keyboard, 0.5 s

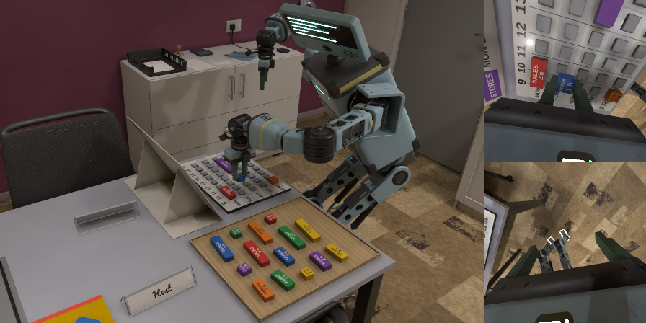R 128 716 2004, 1 100 -1, 16 0 99, 110. L 23 873 1420, 1 100 0, 81 -1 58, 30. Base. Camera 945, 2 50 87, 100 -4 0

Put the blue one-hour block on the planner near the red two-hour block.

L> a30 f15 w29 e1 x10
